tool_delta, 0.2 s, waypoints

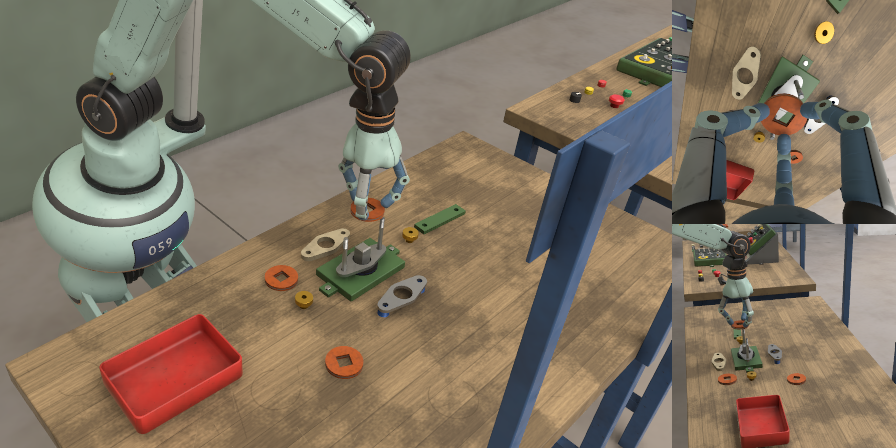R 84 653 903, 1 100 0, 69 -1 -73, 42, tips 0 -28 145, 26 15 145, -26 15 145. Base. Camera 791, 3 61 79, 100 -5 0

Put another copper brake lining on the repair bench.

R576448510500500500485t500515494i479487489m522487488 B500500500
